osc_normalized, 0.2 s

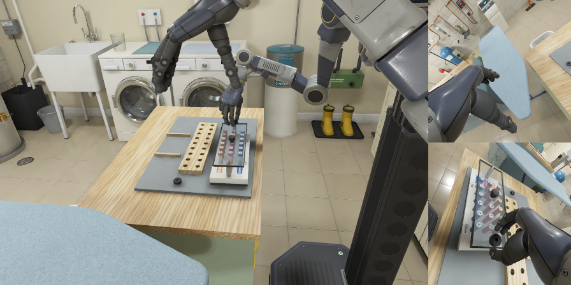R 422 -224 115, 1 -1 -100, 39 92 0, 38, tips 14 20 124, 24 73 125, 6 73 125, -10 40 66, -21 40 59. L 420 362 471, 0 0 -100, -100 0 0, 96, tips 15 12 123, 21 -106 124, 4 -106 125, -13 -107 122, -28 -104 102. Base. Camera 321 816 627, 15 -85 -50, -99 -15 -5

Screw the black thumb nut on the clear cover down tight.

[-0.006, 0.000, -0.003, 0.004, -0.001, 0.652, 0.21, 0.000, 0.000, 0.000, 0.000, 0.000, 0.000, 0.000, 0.000, 0.000, 0.000, 0.000, 0.000, 0.000, 0.000, 0.000, 0.001, -0.004, 0.001, 0.000, 0.000, 0.000, -1.00, 0.000, 0.000, 0.000, 0.000, 0.000, 0.000, 0.000, 0.000, 0.000, 0.000, 0.000, 0.000, 0.000, 0.000, 0.000, 0.000, 0.000, 0.000]
